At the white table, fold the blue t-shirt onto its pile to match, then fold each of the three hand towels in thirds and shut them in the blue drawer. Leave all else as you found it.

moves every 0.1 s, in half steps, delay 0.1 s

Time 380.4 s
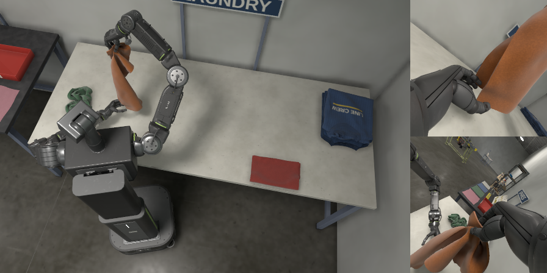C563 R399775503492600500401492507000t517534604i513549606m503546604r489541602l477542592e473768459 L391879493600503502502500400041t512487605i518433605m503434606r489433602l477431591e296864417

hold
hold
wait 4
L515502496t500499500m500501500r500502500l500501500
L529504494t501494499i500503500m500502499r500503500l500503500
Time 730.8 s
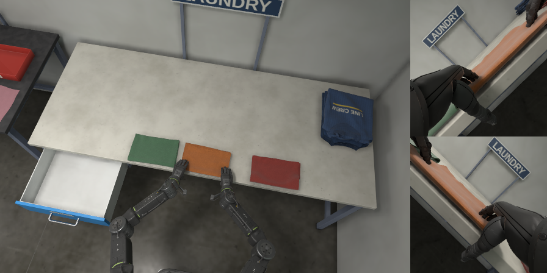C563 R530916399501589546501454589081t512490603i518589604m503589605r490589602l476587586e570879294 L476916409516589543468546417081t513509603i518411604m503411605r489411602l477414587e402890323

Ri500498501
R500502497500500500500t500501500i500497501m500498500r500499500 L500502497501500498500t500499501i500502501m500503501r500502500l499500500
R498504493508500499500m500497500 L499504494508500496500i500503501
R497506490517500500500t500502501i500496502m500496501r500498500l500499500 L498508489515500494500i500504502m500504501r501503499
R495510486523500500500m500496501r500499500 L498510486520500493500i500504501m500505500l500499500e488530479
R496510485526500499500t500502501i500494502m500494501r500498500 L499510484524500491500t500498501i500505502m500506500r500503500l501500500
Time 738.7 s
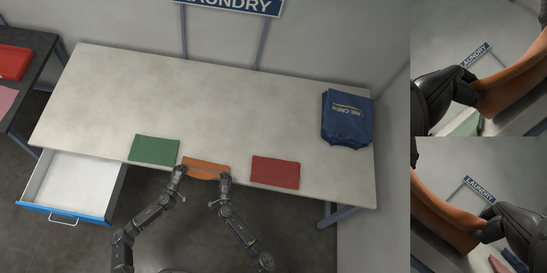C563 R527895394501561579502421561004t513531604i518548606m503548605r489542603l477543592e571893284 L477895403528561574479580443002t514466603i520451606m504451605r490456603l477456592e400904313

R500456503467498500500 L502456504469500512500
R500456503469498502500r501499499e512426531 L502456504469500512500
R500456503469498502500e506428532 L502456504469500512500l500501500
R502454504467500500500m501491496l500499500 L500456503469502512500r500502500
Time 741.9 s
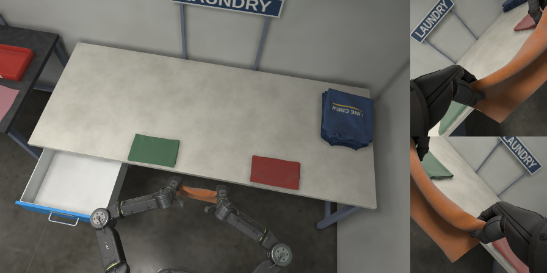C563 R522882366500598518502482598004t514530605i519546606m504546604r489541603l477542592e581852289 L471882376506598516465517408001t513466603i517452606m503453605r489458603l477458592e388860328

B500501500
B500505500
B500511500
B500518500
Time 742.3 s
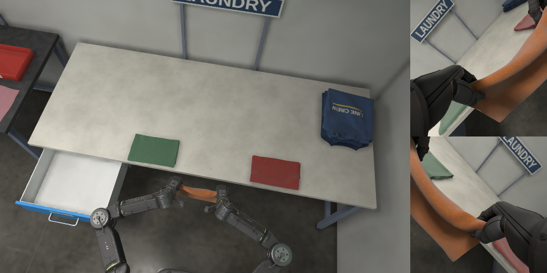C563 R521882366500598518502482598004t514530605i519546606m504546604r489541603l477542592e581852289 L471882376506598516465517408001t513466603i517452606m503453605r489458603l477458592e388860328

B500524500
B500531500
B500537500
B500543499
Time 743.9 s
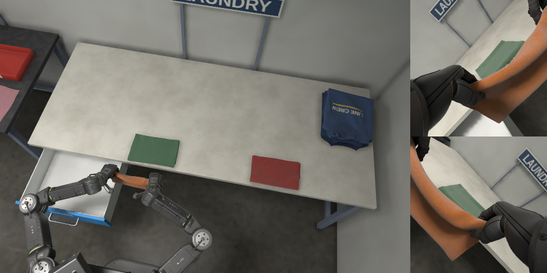C563 R436882382500598518502482598004t514530605i519546606m504546604r489541603l477542592e495852305 L385882392506598516465517408001t513466603i517452606m503453605r489458603l477458592e302860345

B500575500
B500574500
B500572499
B500570499
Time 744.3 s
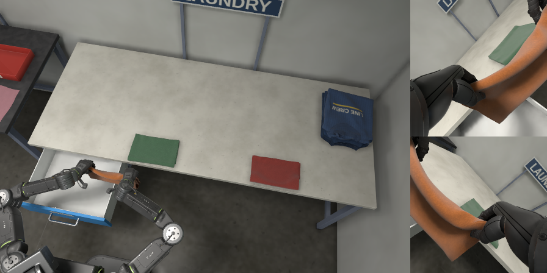C563 R405882388500598518502482598004t514530605i519546606m504546604r489541603l477542592e464852311 L354882398506598516465517408001t513466603i517452606m503453605r489458603l477458592e271860351

B501567500
B500563500
B500558500
B500553499
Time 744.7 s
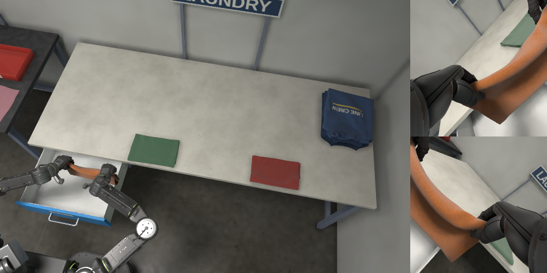C563 R377882394501598518502482598004t514530605i519546606m504546604r489541603l477542592e437852316 L327882404506598516464517408001t513466603i517452606m503453605r489458603l477458592e244860356

B500548500
B500543500
B500537500
B500531499
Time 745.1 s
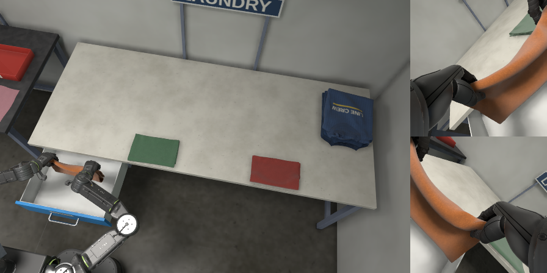C563 R357882398501598518502482598004t514530605i519546606m504546604r489541603l477542592e417852320 L307882408506598516464517408001t513466603i517452606m503453605r489458603l477458592e224860360

B500524500
B500518500
B500511500
hold
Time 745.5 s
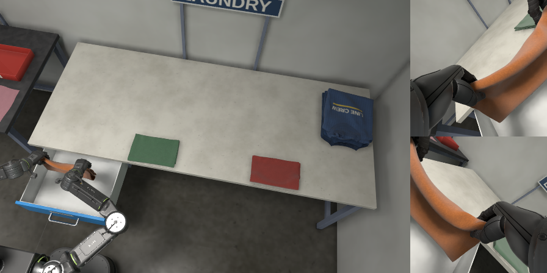C563 R346882400501598518503482598004t514530605i519546606m504546604r489541603l477542592e406852322 L296882410506598516464517408001t513466603i517452606m503453605r489458603l477458592e213860362

hold
hold
hold
hold
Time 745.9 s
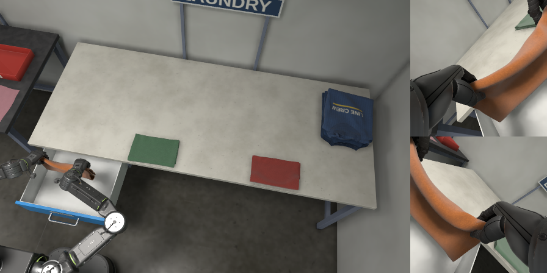C563 R346882400500598518503482598004t514530605i519546606m504546604r489541603l477542592e405852322 L296882410506598516464517408001t513466603i517452606m503453605r489458603l477458592e212860363

hold
R500516507507500500500 L500516507507500498500e492504497
R502532517513500500500 L501532516514500495500e491502496
R504548525518498499500 L499548524518500493500e488512493
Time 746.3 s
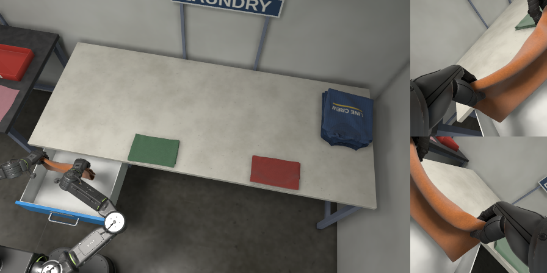C563 R346882400500598519503481598004t514530605i519546606m504546604r489541603l477542592e405852322 L296882410506598517464518408001t513466603i517452606m503453605r489458603l477458592e212860363

R504554528521498498500 L500552527519500492500
R503554530523498500500 L500554527519500492500
R504554528523500500500 L500554527522500491500
R504554528523500500500 L498554529522498491500
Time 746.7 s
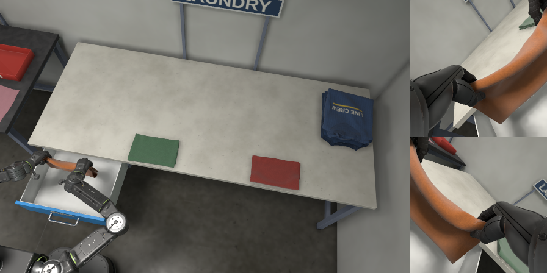C563 R346890405500596529502471596004t514530605i519547606m504546604r489541603l477542592e405858322 L296890415510596526465528411001t513466603i517452606m503452605r489458603l477458592e210863361

R504556528521500498500 L500554527520498493500
R502556524517500500500 L499554524518498493500
R501554518513500500500 L501554518514500495500
R502554514510500500500e493532500 L502554514511500496500
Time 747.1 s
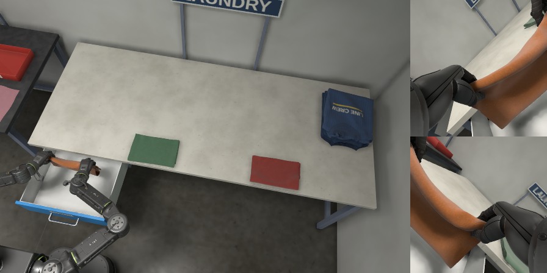C563 R347899410501592539502461592004t514530604i519547606m504547605r489541603l477542592e404866322 L296899420514592537467539414001t513466603i517451606m503452606r489458603l477458592e210870360

R503554512510500500500 L503554512508500496500
R504554511510500500500 L502554511507500498500
R504554511508500499500 L502554511507500498500
R503552512508500499500 L502552511507500498500
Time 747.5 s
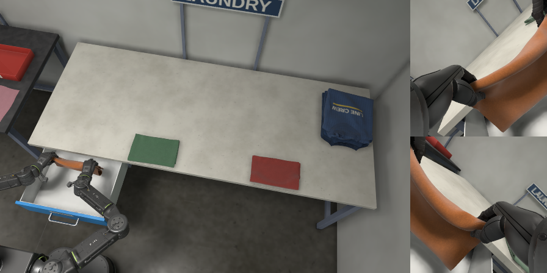C563 R347909413500589545502455589004t514531604i519547606m504547605r489541603l477542592e403872322 L297909423516590542468544416001t513466603i517451606m503452606r489458603l477458592e211877358

R502552511508500499500t503533483 L502552511508500496500
R502552511507500500500 L502554511508500496500
R503552510507500500500 L502552511508500496500
R503546510i497479491m500491496l500499500e486526502 L501546508
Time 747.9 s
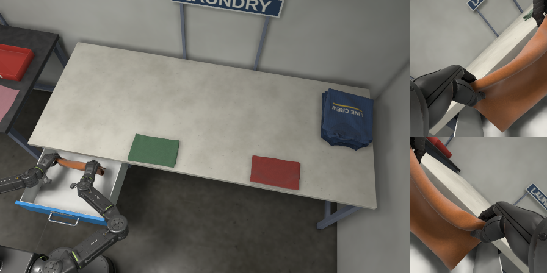C563 R348917415501588548501452588004t514531604i519548606m504547605r489541603l477542592e401877322 L297916425517588544469548418001t513466603i517451606m503452606r489458603l477458592e212881357

R501540506e488520503 L501540506
R500534503r500498499 L500534503
R502532501i499478490 L499532502502500501500
R502532501 L500530500
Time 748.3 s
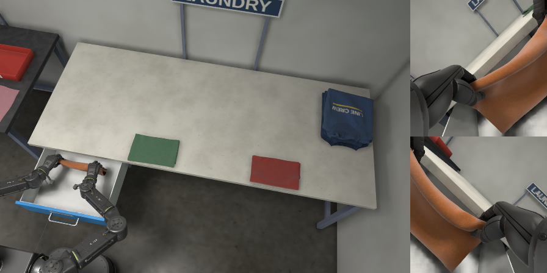C563 R348924417501587550501450587004t513531605i517548606m503547605r489541603l477541592e399881322 L297924427518587546469550419001t513466603i517451606m503452606r489458603l477458592e213885356

R502530501 L500528500
R500520500 L500520500
hold
R500502497
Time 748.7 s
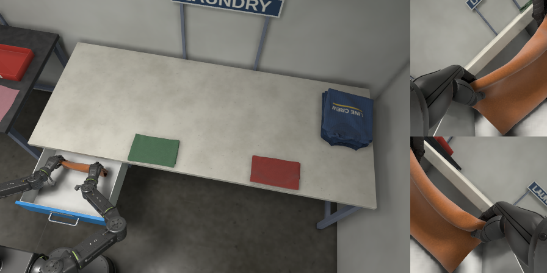C563 R348929417501587550501450587004t513531605i517548606m503547605r489541602l477541592e398884321 L297928427518587547469550419001t513466603i517451606m503452606r489458603l477458592e215888355

hold
hold
hold
hold
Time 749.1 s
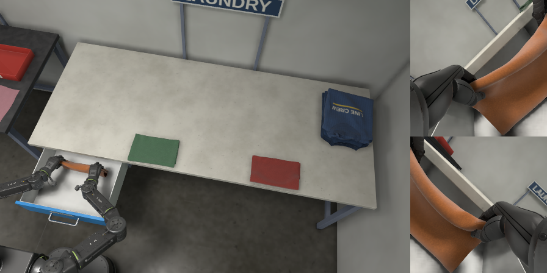C563 R348929417501587550501450587004t513531605i517548606m503547605r489541602l477541592e398884321 L297929427518587547469550419001t513466603i517451606m503452606r489458603l477458592e215888355

R500498500
hold
L497498500
hold
hold
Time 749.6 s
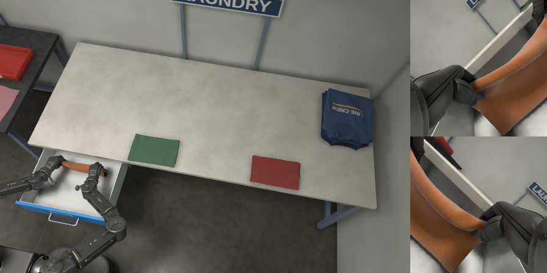C563 R348929418501587550501450587004t513531605i517548606m503547605r489541602l477541592e398884321 L297929427518587547469550419001t513466603i517451606m503452606r489458603l477458592e215888355

hold
R499502492 L499502492497500500500
R498508483497500500500 L496508485
R497512478496500499500 L496512479496500502500
R495514476493500500500 L495514476496500502500
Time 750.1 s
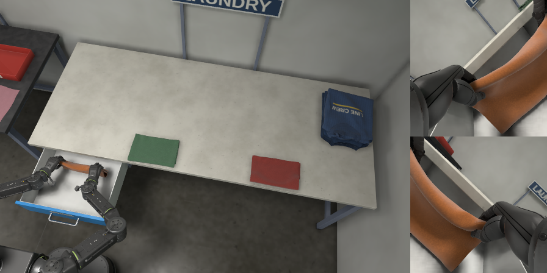C563 R348930416500587549501451587004t513531605i517548606m503547605r489541602l477541592e398884321 L297930426517587545469549418001t513466603i517451606m503452606r489458603l477458592e214889355

R497514478493500500500 L495514476493500502500
R495516476493500500500 L495514476493500502500
R496518475490500500500m501491496 L496516475492500504500
R495520474487500500500 L495520474489500504500
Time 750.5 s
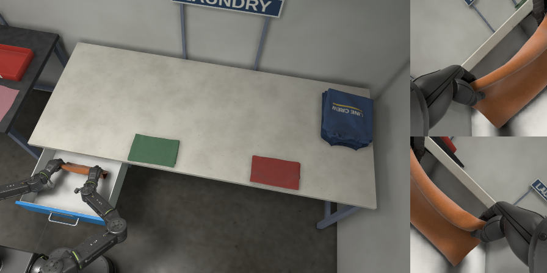C563 R347932413501589546501454589004t513531605i517548606m503547605r489541602l477541592e399885320 L296932423516589543468546417001t513466603i517451606m503452606r489458603l477458592e213889354

R496520472484500501500 L494522471486500505500
R494520471484500501500e502490504 L493520472485500506500e498492503
R494520471484500501500t504534482 L493520472485500506500e499492504
R493520472484500501500 L493520472485500506500e499492504
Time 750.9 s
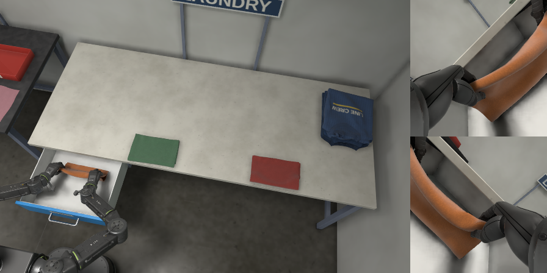C563 R346936408500592539501461592004t513530605i517547606m503546605r489541602l477541592e399885319 L295936418514592536467539414001t513466603i517451606m503452606r489458603l477458592e213889354

R495522474483500500500 L493522472485500506500
R495520474484500498500 L495520474485500506500
R495522474486500499500m501491496 L495520474485500506500
R495522476486500499500 L495522476486500505500
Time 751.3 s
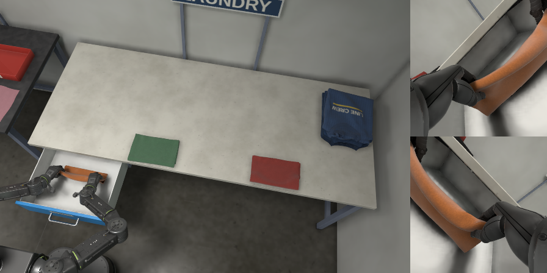C563 R345940404500595531501469595004t513530605i517547606m503546605r489540602l477541592e400883320 L295940414511595529466531411001t513466603i517452606m503452606r489458603l477458592e212888354

R497524478484500501500 L497522478486500505500
R496522479484500501500 L496524479486500505500
R496522479484500501500 L496522479486500505500
R496522479486500499500 L494522481488500506500
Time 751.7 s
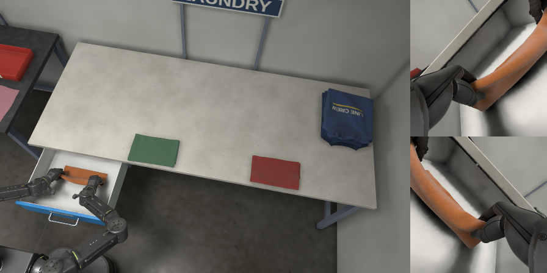C563 R345944400500597523501477597004t513530605i517547606m503546605r489540602l477541592e399884320 L294944410508597522465523409001t513466603i517452606m503452606r489458603l477458592e212889354

R497524480486500499500 L496522479486500505500
R497524480486500499500 L497524480485500506500
R497526480484500501500 L496526482485500506500
R496526482484500501500 L498528483485500506500
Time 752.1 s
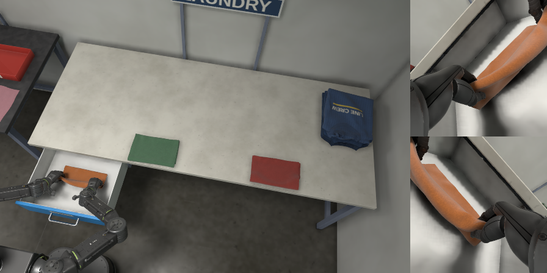C563 R344948397500599516501484599004t513530605i517547606m503546605r489540602l477541592e399884320 L293948407506599514465515408001t513466603i517452606m503452605r489458603l477458592e213889354

R496528485484500501500 L496528485485500506500
R496526485484500501500 L496526485486500505500
R498520489 L498518489
L498510493
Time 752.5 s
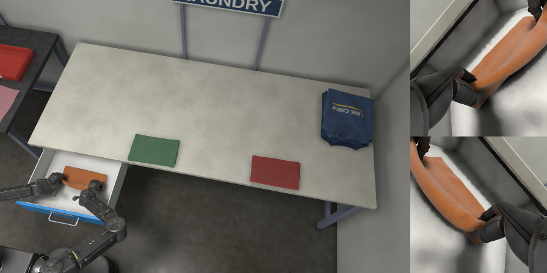C563 R344952395500600507501493600004t513530605i517546606m503546605r489540602l477541592e398885321 L293952405503600507464507407001t513466604i517452606m503453605r489458603l477458592e214890354

hold
L498502499499498502500
hold
hold
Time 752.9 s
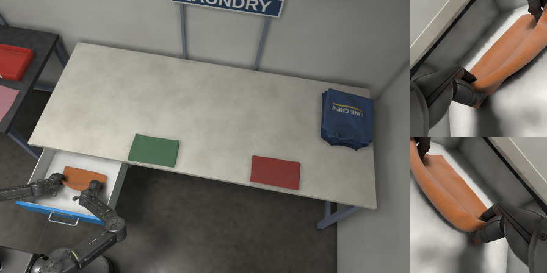C563 R343953394500600506501494600004t513530605i517546606m503546605r489540602l477541592e397885321 L293953404502600505464506407001t513466604i517452606m503453605r489458603l477458592e214890354

hold
R499500494 L498500493e499496502
R498498489 L497500488e494494501
R496498485 L496500485503500500500
R496498482501500498500 L496500482
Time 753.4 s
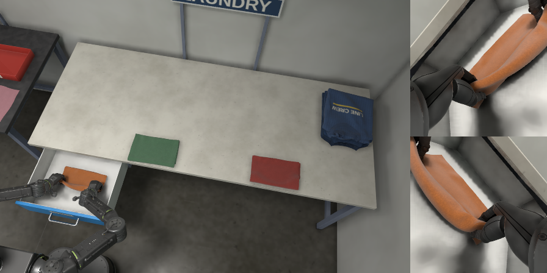C563 R343953394500600506501494600004t513530605i517546606m503546605r489540602l477541592e398885321 L293953403502600505465506407001t513466604i517452606m503453605r489458603l477458592e214889355

R496498482503500500500e505498496 L496500482
R498498483 L496498482
R498498486
hold
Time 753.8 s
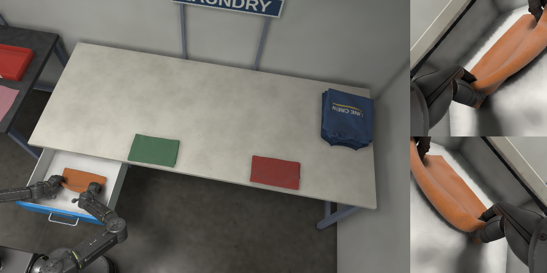C563 R343953391500600507501493600004t513530605i517546606m503546605r489540602l477541592e399885320 L292953401502600507465507407001t513466604i517452606m503453605r489458603l477458592e213890354

L498500496
hold
hold
R501498498498500499500t504532484i499482492m501493497r500499500 Lt503474486i499518492m501508496r500500499l500499500
R500498497496500499500t502521492i500489496m500496499r500503500l499504500 L498498496497500500500t501485494i500511496m501505498r500497500l499496500
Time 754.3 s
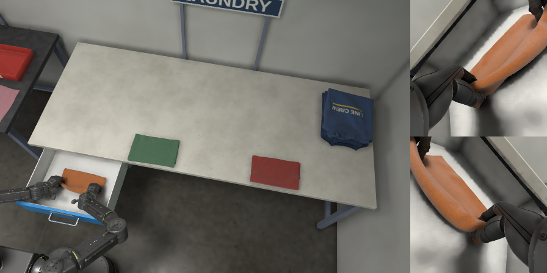C563 R343953390500600507501493600004t513530605i517546606m503546605r489540602l477541592e399885320 L292953400502600506465507407001t513466604i517452606m503453605r489458603l477458592e213890354

R500496497t500502498i500503499m500505500r500509500l499512501 Lt499504500i499497499m500495500r500491500l499490500
R499496494t499502499i499501499m500502500r500507500l500507500 L499496494t498504501i498499500m500499500r501493500l501495499
R498494493497500500500t499496499i499507499m500507500r501507499l501509500 L498494493496500502500t498510500i498494499m500494499r501493499l501493500
R497494490497500500500t499499499i500503499m500503500r500504500l501503500 L499492492t499506500i499498499m500497499r500497500
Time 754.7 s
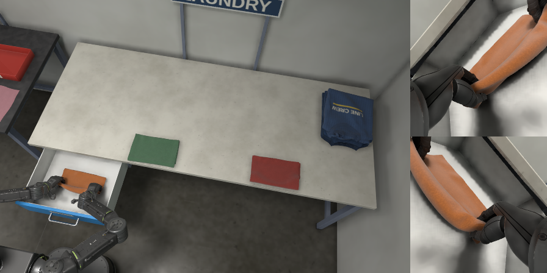C563 R343953390500600505501495600008t513528605i518549606m503549605r489547602l476550592e399884320 L292953400502600505465506407008t513470604i518449606m503449606r489451602l477451592e212890354

R497492490494500501500t499494499i500508499m500508500r500508500l500507500 L497490490495500504500t499510500i499493499m500492500r500493500l499490500
R498490489494500501500t500497500i500503500m500502500r500505501l500504500 L498490489t500503500i500497500m500497500r500496500l499495500
R497488490493500500500t500493500i500506500m500506500r500508500l500508500 L500488490493500502500t500506500i500493500m500494500r500492500l500492500
R497486490493500500500t500496500i500502500m500503500r500505500l500505500 L498488489493500502500t500501500i501497500m500498500r500496500l500496500
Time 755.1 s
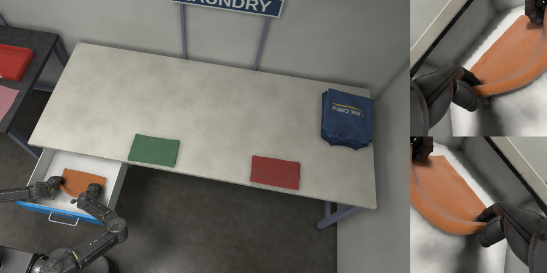C563 R342952388500600503501497600020t512524604i518556605m503556605r489554602l477556592e399884320 L291952398501600503465503406023t512479604i517443605m503443605r490445602l477442592e212889354

R498486489492500501500t500492500i500507500m500508500r500509500l500508500 L498486489492500504500t500507500i500493500m500493500r500492500l500492500
R497484488490500500500t500498500i500502500m500502500r500503500l500502500 L498484486490502503500t500502500i500498500m500497500r500497500l500497500
R496480485489500502500t500494500i500506500m500506500r500506500l500506500 L496480485489500504500t500507500i500493500m500493500r500493500l500493500
R496478482487500500500t501497500i500502500m500502500r500502500l500502500 L498476483489500504500t500502500i500498500m500498500r500498500l500498500
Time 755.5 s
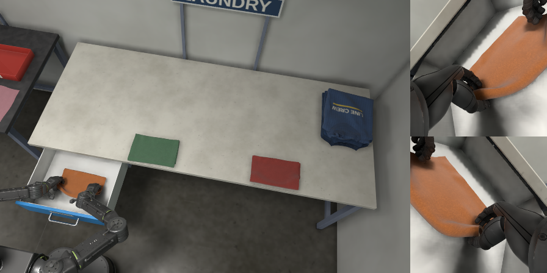C563 R342950387500600499501501600032t512517604i518562605m503562605r489563602l477564592e400882320 L291950397499600499464499407034t512484604i517437605m503437605r490437602l477435592e212887355

R496472482487500500500t501492500i500507500m500508500r500507500l500507500 L496472482489500504500t500507500i500493500m500493500r500493500l500494500
R496468479487500500500t500498500i500502500m500502500r500502500l500502500 L497468480489500504500t500502500i500498500m500498500r500498500l500498500
R496460479487500500500t500494500i500507500m500506500r500506500l500506499 L496460479488500503500t500507500i500494500m500493500r500493500l500494500
R496456479487500500500t500492500i500509500m500508500r500508500l501505499 L497456480489500504500t500508500i500493500m500493500r500492500l500493499
